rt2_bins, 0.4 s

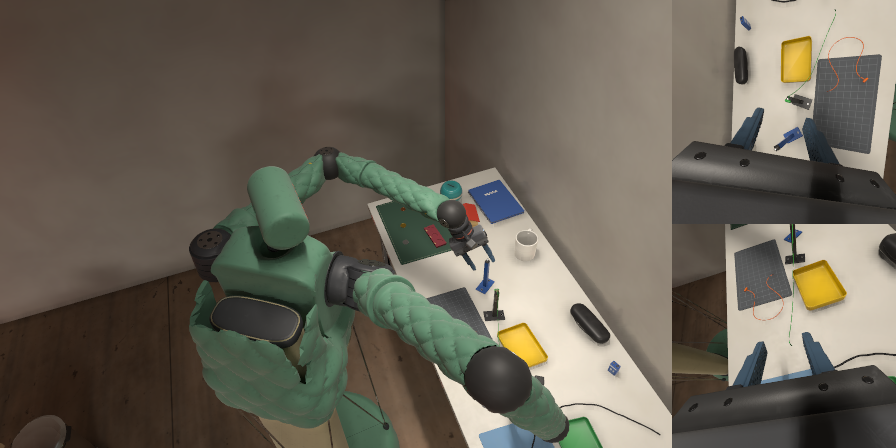R 43 -683 144, 63 37 -68, 50 -87 0, 50. L 392 -514 282, -11 -50 -86, -36 82 -44, 55. Camera -723 -627 1695, 60 33 -73, 33 -93 -15

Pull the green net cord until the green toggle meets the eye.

1 128 128 128 128 128 128 139 128 128 128 128 128 128 127
